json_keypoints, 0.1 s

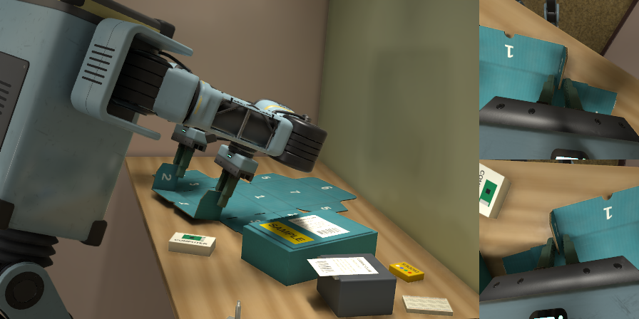R 400 -64 856, -34 11 -93, 18 98 5, 18. L 443 169 856, -37 0 -93, 14 99 -5, 20. Base. Camera -707 -1408 1444, 63 73 -27, 77 -64 7
{"right": {"points": [441.2, -76.9, 967.8, 396.7, -82.0, 854.8, 403.5, -45.1, 856.8]}, "left": {"points": [487.2, 169.0, 967.9, 446.0, 189.2, 855.3, 440.3, 149.7, 857.4]}, "base": [0.0, 0.0, 0.000]}

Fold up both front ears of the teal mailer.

{"right": {"points": [441.2, -76.0, 968.6, 396.5, -82.2, 855.6, 403.3, -42.9, 857.8]}, "left": {"points": [487.4, 169.0, 968.8, 446.0, 189.4, 856.3, 440.2, 149.9, 858.3]}, "base": [-0.2, 0.0, 0.000]}
